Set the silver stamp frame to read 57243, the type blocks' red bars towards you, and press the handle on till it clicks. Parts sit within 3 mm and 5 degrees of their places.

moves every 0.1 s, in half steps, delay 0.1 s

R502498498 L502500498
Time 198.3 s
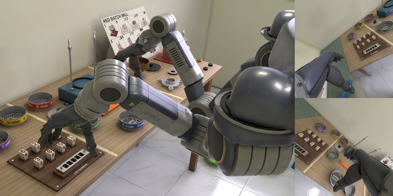C529 R488623509500600500410500544096t515488623i521606624m504606625r487607622l472604602e554633478 L462623408500600500590500457096t515512623i521394624m504394625r487393622l472396602e542616416

E490501
E465502
E432504
E401506
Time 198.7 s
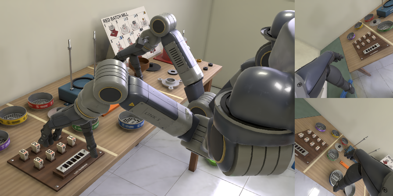C529 R489623509500600500410500544096t515488623i521606624m504606625r487607622l472604602e554633478 L462623408500600500590500457096t515512623i521394624m504394625r487393622l472396602e542616416

L501498498 E382507
E379507
E393506
E423504
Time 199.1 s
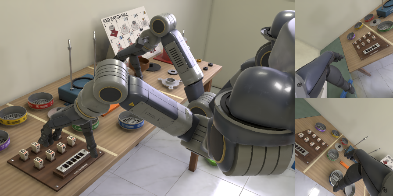C529 R489623509500600500410500544096t515488623i521606624m504606625r487607622l472604602e554633478 L462623408500600500590499457096t515512623i521394624m504394625r487393622l472396602e542616416

hold
hold
hold
hold
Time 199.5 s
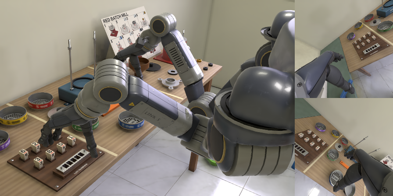C529 R489623509500600500410500544096t515488623i521606624m504606625r487607622l472604602e554633478 L462623408500600500590500457096t515512623i521394624m504394625r487393622l472396602e542616416

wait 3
B501499500
B503495499
B507488497
B511481496
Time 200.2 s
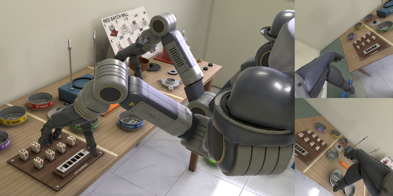C529 R489623509500600500410500544096t515488623i521606624m504606625r487607622l472604602e554633479 L462623409500600500590500457096t515512623i521394624m504394625r487393622l472396602e542616417

B514474495
B518468493
B521463492
B524458491
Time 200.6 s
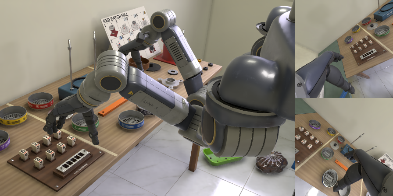C529 R490623524500600500411500545096t515488623i521606624m504606625r487607622l472604602e555632492 L462623424500600500589500455096t515512623i521394624m504394625r487393622l472396602e541616430

B526454491
B528450490
B530446489
B532443488
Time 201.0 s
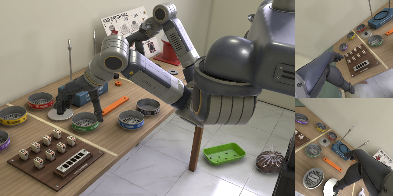C529 R492623550500600500412500548096t515488623i521606624m504606625r487607622l472604602e556633516 L461623451500600500588500453096t515512623i521394624m504394625r487393622l472396602e541616455

B533441487
B533440487
B534440488
B534440488
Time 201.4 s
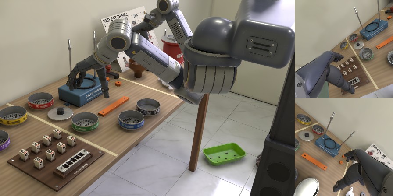C529 R497623584500600500414500551096t515488623i521606624m504606625r487607622l472604602e560633547 L462623486500600500586499449096t515512623i521394624m504394625r487393622l472396602e542616486

B533441487
B532443488
B531445489
B529448489
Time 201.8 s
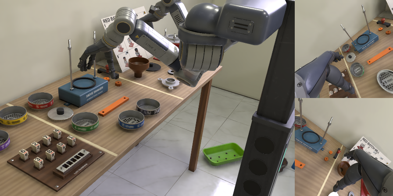C529 R503623618500600499416500554096t515488623i521606624m504606625r487607622l472604602e564633578 L464623521500600499584499446096t515512623i521394624m504394625r487393622l472396602e544616518

B526452490
B524457491
B522462492
B518468493
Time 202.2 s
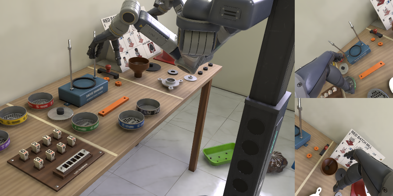C529 R509624645500600499418500557096t515488623i521606624m504606625r487607622l472604602e569633604 L467623550500600499582499443096t515512623i521394624m504394625r487393622l472396602e547616544

B515474494
B512480496
B508486497
B504493499
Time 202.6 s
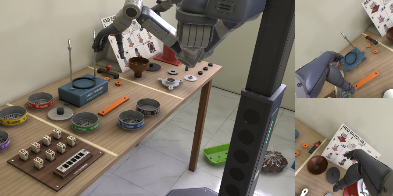C529 R512623660500600499419500558096t515488623i521606624m504606625r487607622l472604602e571633618 L469623566500600499581499442096t515512623i521394624m504394625r487393622l472396602e549616559

hold
hold
hold
hold
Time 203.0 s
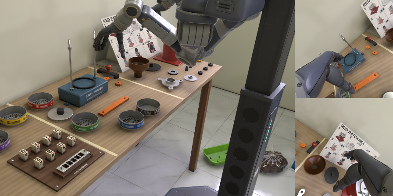C529 R513623662500600500419500559096t515488623i521606624m504606625r487607622l472604602e572633620 L469623568500600500581500442096t515512623i521394624m504394625r487393622l472396602e549616561

hold
hold
hold
hold
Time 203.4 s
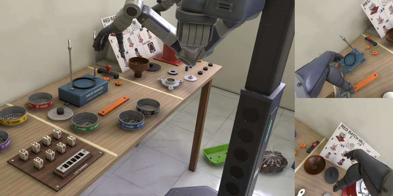C529 R513623662500600500419500559096t515488623i521606624m504606625r487607622l472604602e572633620 L469623568500600500581499442096t515512623i521394624m504394625r487393622l472396602e549616561

E502500
E517503
E544507
E577512
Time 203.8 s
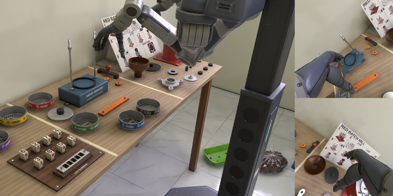C529 R513623662500600500419500559096t515488623i521606624m504606625r487607622l472604602e572633620 L469623568500600500581500442096t515512623i521394624m504394625r487393622l472396602e549616561

E607516
E628519
E635520
E629519
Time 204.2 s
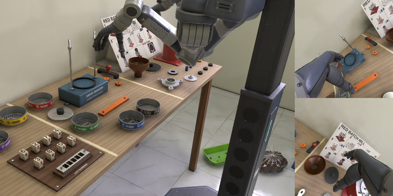C529 R513623662500600500419500559096t515488623i521606624m504606625r487607622l472604602e572633620 L469623568500600500581500442096t515512623i521394624m504394625r487393622l472396602e549616561

E609516
E577512
hold
hold
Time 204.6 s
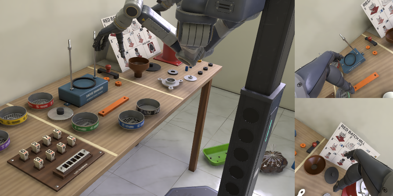C529 R513623662500600500419500559096t515488623i521606624m504606625r487607622l472604602e572633620 L469623568500600500581500442096t515512623i521394624m504394625r487393622l472396602e549616561

hold
hold
hold
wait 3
Li499500500m500513500r500505501
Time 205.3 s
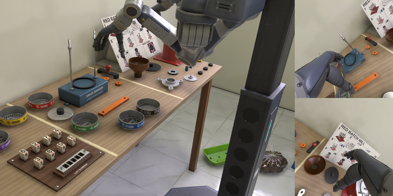C529 R513623662500600500419500559096t515488623i521606624m504606625r487607622l472604602e572633620 L469623568500600500581500442096t515512623i521394624m504394625r487393622l472396602e549616561

Li497500500m500539491r500528499l501515506
Li495500500m501556468r501560478l505546502
Li495500500m502545454r502558452l507563477
Lm502522461r504533448l506546454
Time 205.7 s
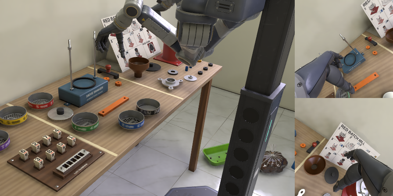C529 R513623662500600500419500559096t515488623i521606624m504606625r487607622l472604602e572633620 L469623568500600500581500442077t515512623i517395624m505445605r486442611l474430608e549616561

Lr502507467l503517460
Ll501500479
Lm500500498r500500498
Lr500500499l501500497
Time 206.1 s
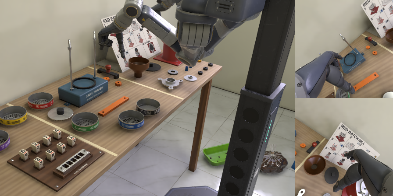C529 R513623662500600500419500559096t515488623i521606624m504606625r487607622l472604602e572633620 L469623568500600500581500442072t515512623i515395624m506456575r490460566l479461562e549616561

Ll500500498
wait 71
L497504486t500498500i500504501
L492512471t500490502i500516502
L482522449500498500500t500487501i500517501
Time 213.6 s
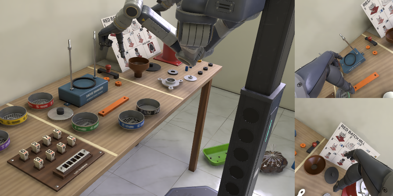C529 R513623662500600500419500559096t515488623i521606624m504606625r487607622l472604602e572633620 L469623567500600500581500442071t515512623i515396624m506456575r490460566l479461560e549617561

L475532432t500485500i500513500
L472538418500498500500t500489500i500510500e461518489
L469540408500498500500t500489500i500506500e455516487
L467542406500496500500i500504500e447518482
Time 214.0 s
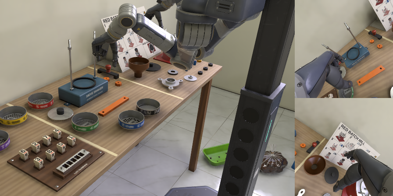C529 R513623662500600500419500559096t515488623i521606624m504606625r487607622l472604602e572633620 L464630553500600499582499443045t515495624i515414625m506456575r490460566l479461560e542620559

L467544406t500489500i500509500m500500499r500500499l500500499e444520478
L469544406500498500500t500498500i500501500r500500501l501500500e442518476
L467542406t500493499i501508499r500500499l500500499e440516472
L467542406500496502500t500503500i500496500r500500501l500500501e439514468
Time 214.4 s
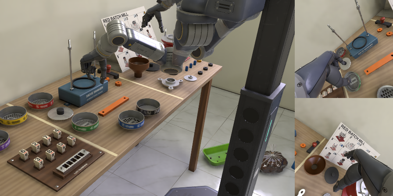C529 R513623662500600500419500559096t515488623i521606624m504606625r487607622l472604602e572633620 L456640533501600500583499444030t515485624i515423625m506456574r490460565l479461559e530624554

L469542406m500500501e439514464
L469544408500496500500e439512458
L467544408e440510454
L469542408e442508450
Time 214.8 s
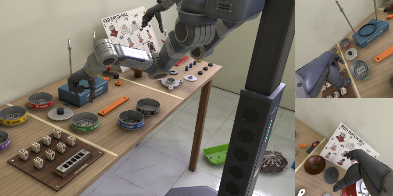C529 R513623662500600500419500559096t515488623i521606624m504606625r487607622l472604602e572633620 L449649512501600500584500446034t515487624i515419625m506456574r490460566l478461560e515627546

L469542408500498502500e444504448
L467542408500496502500e446502444
L469542410e450500442
L472540418e458498445
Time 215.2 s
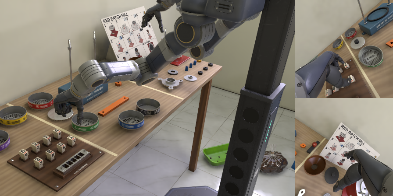C529 R512623662500600500419500559096t515488623i521606624m504606625r487607622l472604602e572633620 L441659492500600501585500448035t515487624i515419625m506456575r490460566l478461560e502628534

L477538432e466498450
L487534457
L497528484
L502516496
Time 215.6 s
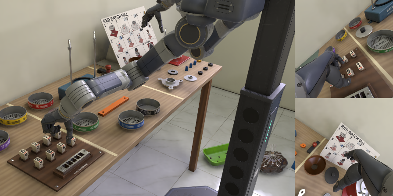C529 R512623662500600500419500559096t515488623i521606624m504606625r487607622l472604602e572633620 L436668477500600501585500448035t515487624i515419625m506456575r490460566l478461560e495628523

hold
hold
hold
hold
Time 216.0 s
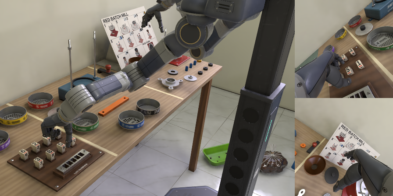C529 R512623662500600500419500559096t515488623i521606624m504606625r487607622l472604602e572633620 L436671476500600500585500448035t515487624i515419625m506456575r490460566l478461560e495629523

hold
hold
L504496500
hold
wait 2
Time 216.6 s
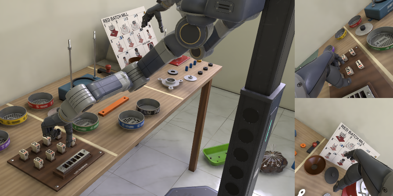C529 R512623662500600500419500559096t515488623i521606624m504606625r487607622l472604602e572633620 L436670476500600500585500448035t515487624i515419625m506456575r490460566l478461560e495629523

L502512504500502500500t500491500i500508500
L502526506500504500500t500487500i500512500
L502524504t500488500i500512500
L502514500t500489500i500511500
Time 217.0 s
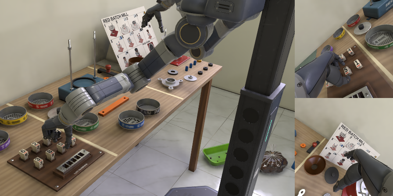C529 R512623662500600500419500559096t515488623i521606624m504606625r487607622l472604602e572633620 L436674477500600500585500447021t515478625i515428626m506456575r490460566l478461560e496630523

L502506500t500497499i500505499m500500499r500500499l501500499
Lt500499500i500503500
Lt500498499i500504499
Lt500492498i501508498m500500498r500500499l500500499
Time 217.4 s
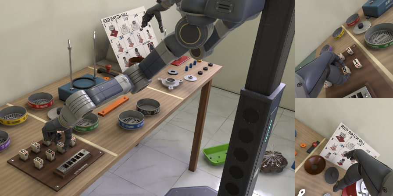C529 R512623662500600500419500559096t515488623i521606624m504606625r487607622l472604602e572633620 L436675477500600500585500447014t515474624i515434625m506456574r490460566l479461559e497630523

Lt501487497i502512497m500500497r500500497l500500497
L502496498i502513497m500500497
L502486500m500500497r500500497
L502470498m500500497r500500497l501499498
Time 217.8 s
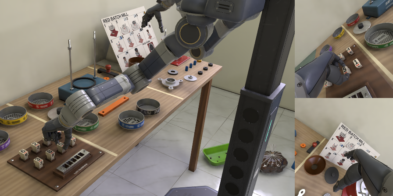C529 R512623662500600500419500559096t515488623i521606624m504606625r487607622l472604602e572633620 L436675477500600500585500447011t515472624i516436625m506456571r490460563l479461557e497630523

L507452487t501488497m500500497l501499498e480484497
L514442471m500500497r500500497l500499498e471480488
L526458440500498500500e469486464
L536484411i501511496m500500497r500499497l500500498e471492440
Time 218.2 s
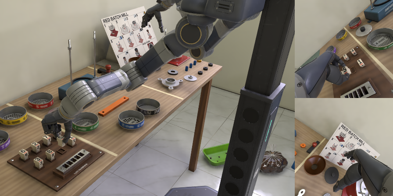C529 R512623662500600500419500559096t515488623i521606624m504606625r487607622l472604602e572633620 L438665472500600500585500447011t515472624i516436625m507456567r491460560l479460554e493628521

L535504409e477496436
L530512424m500500497l500499498
L519520456m500499498r499499499
L509522485
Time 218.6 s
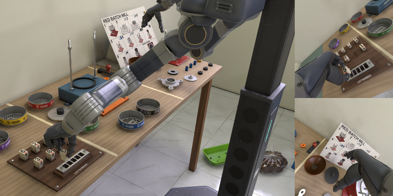C529 R512623662500600500419500559096t515488623i521606624m504606625r487607622l472604602e572633620 L445666454500600500585500448011t515472624i515436625m507456564r491459557l479459552e488627508

L504514498
Lr500499499l500499499
hold
hold
hold
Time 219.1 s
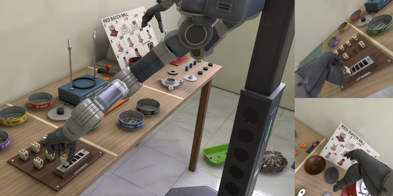C529 R512623662500600500419500559096t515488623i521606624m504606625r487607622l472604602e572633620 L445669453500600500585500447012t515472624i515436625m507455563r490458556l478458551e489628506

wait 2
L502502502
L502504502
L502508500
L502510500
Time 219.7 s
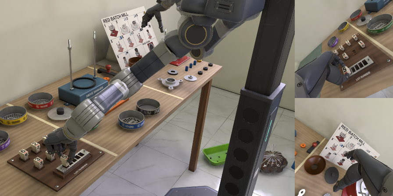C529 R512623662500600500419500559096t515488623i521606624m504606625r487607622l472604602e572633620 L445670454500600500585500447012t515472624i515436625m507455563r490458556l478458551e489628507

L502514500
L502518500
L502516500
L502512500
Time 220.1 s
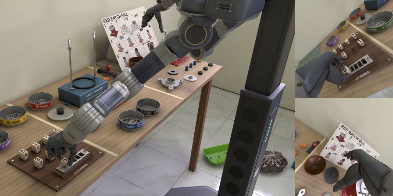C529 R512623662500600500419500559096t515488623i521606624m504606625r487607622l472604602e572633620 L445673454500600500585500447012t515472624i515436625m507455563r490458556l478458551e490629507

L502506500
hold
hold
L502500500t501494499i501506499
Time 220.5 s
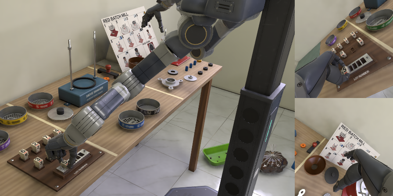C529 R512623662500600500419500559096t515488623i521606624m504606625r487607622l472604602e572633620 L445675454500600500585500447012t515472624i515436625m507455563r490458556l478458551e491629507

Lt501500500i500501500
Lt500502500i500498500
L502498500t500503500i500497500
L502496500t500504500i500496500
L502490500t500507500i500492500m500501503r500501502l500501501
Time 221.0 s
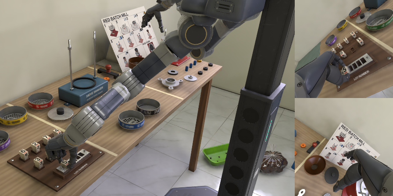C529 R512623662500600500419500559096t515488623i521606624m504606625r487607622l472604602e572633620 L445675454500600500585500447015t515474624i515434625m507455563r490458556l478458551e491629507

L502480502t500512500i500487500m500501507r500503503l501502505
L500472504i500489500m500502507r500501506l500501503
L488464521m500500506r500501504l501502505e487486519
L469462544m500500504r500500503l500501504
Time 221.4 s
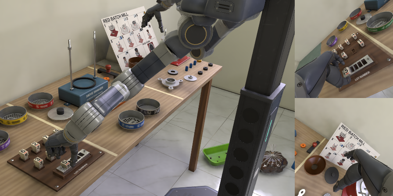C529 R512623662500600500419500559096t515488623i521606624m504606625r487607622l472604602e572633620 L445671454500600500585500448031t515485624i515421625m507456569r490460559l478459554e490629507

L453474566i500499500m500500503r500500502
L444490580r500500502l500500502
L440496587m500500501r500500502e508490554
L440498585r500500502l501500501e506486550
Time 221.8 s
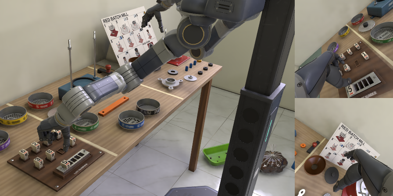C529 R512623662500600500419500559096t515488623i521606624m504606625r487607622l472604602e572633620 L435666468500600500585500447035t515487624i515419625m507457573r490460563l478461558e490627516

L447506574r500500502e507490540
L456512561e508494529
L475520538
L493522515
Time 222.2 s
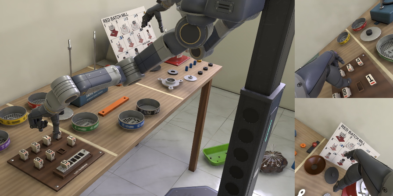C529 R512623662500600500419500559096t515488623i521606624m504606625r487607622l472604602e572633620 L422668484500600500585500447035t515488624i515419625m507457574r490460566l479461559e491624525

L502514502
L502504500
hold
hold
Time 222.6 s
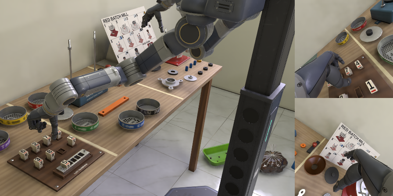C529 R512623662500600500419500559096t515488623i521606624m504606625r487607622l472604602e572633620 L421671486500600500585500447035t515487624i515419625m507457574r490460566l479461559e492625525

hold
L500510500t500492500i500508500
L498522500500502500500t500488500i500512500
L500522500t500488500i500512500
L502514500t500490500i500511500
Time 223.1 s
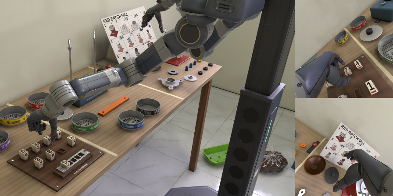C529 R512623662500600500419500559096t515488623i521606624m504606625r487607622l472604602e572633620 L421674486500600500585500447025t515481624i515426625m507457574r490460566l479461559e493626525

Lt500497500i500505500
Lt500497500i500504500
L502500500t500499499
Lt500494498i501507498m500500499r500499499l500500499
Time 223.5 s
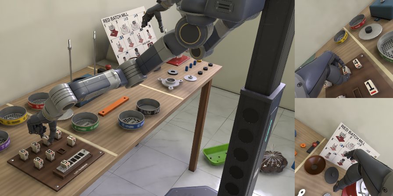C529 R512623662500600500419500559096t515488623i521606624m504606625r487607622l472604602e572632620 L421676486500600500585500447013t515474625i515434626m507457574r490460566l479461559e493626524

Lt501489497i502511497m500500497r500500497l500500497
L502496500t501488497i502512496
L502488500t501488497m500500497r500500497
L504476500m500500497r500500497l501499498
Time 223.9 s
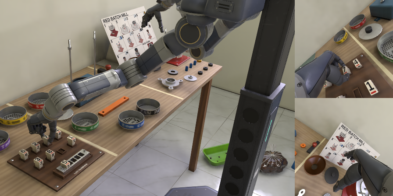C529 R512623662500600500419500559096t515488623i521606624m504606625r487607622l472604602e572633620 L421675486500600500585500447011t515473624i516437625m507456571r490460563l479461557e493626524

L506456496m500500497l501499498
L511444489m500500497r500500497l501499498e484484505
L532456466m500500497l500500498e488490495
L554476444m500500497r500499497l500500498e495504480
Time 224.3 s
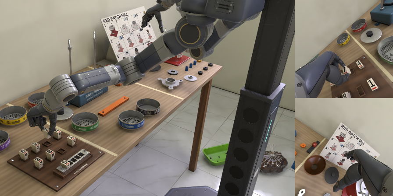C529 R512623662500600500419500559096t515488623i521606624m504606625r487607622l472604602e572633620 L422666485500600500585500447011t515473624i516437625m507456567r490460560l479459554e491624525

L563490431500498500500e498510470
L565498429m500499497l500499498e497512466
L567498429e495510460
L565500431r499499499e495510458
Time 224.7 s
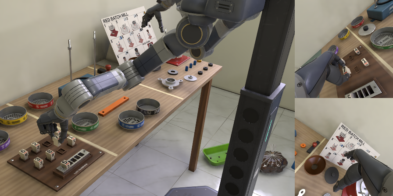C529 R513623662500600500419500559096t515488623i521606624m504606625r487607622l472604602e572633620 L436664469500600500585500448012t515473624i516437625m507456564r491459557l479459552e490626519

L554508442e499508462
L541516457
L524522476r500499499
L511520491
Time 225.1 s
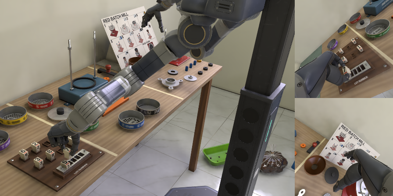C529 R512623662500600500419500559096t515488623i521606624m504606625r487607622l472604602e572632620 L447667458500600500585500447012t515473624i516437625m507455563r490458557l478459551e490628511

L504512498500498500500
hold
hold
hold
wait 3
